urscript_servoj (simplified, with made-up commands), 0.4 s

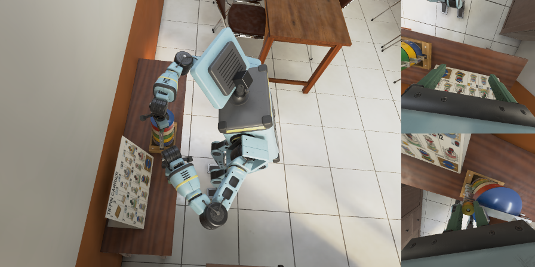R joints 125 0 -89 78 100 -93 -132, 471 74 280, 0 -1 -100, 52 -85 1, 25. L joints 129 69 -94 125 101 -95 57, 390 310 269, -1 -1 -100, 0 100 -1, 100. Torso joints 431. Base. Camera 353 791 1586, -7 -47 -88, -99 -4 10
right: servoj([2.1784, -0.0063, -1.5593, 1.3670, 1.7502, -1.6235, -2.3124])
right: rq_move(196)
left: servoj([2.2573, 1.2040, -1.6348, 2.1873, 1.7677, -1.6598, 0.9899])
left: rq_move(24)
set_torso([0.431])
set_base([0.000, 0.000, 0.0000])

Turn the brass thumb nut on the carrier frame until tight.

right: servoj([2.2021, -0.0087, -1.5915, 1.3669, 1.7810, -1.5991, -1.9732])
right: rq_move(215)
left: servoj([2.2579, 1.2049, -1.6343, 2.1879, 1.7682, -1.6603, 0.9897])
set_base([0.000, 0.000, 0.0001])
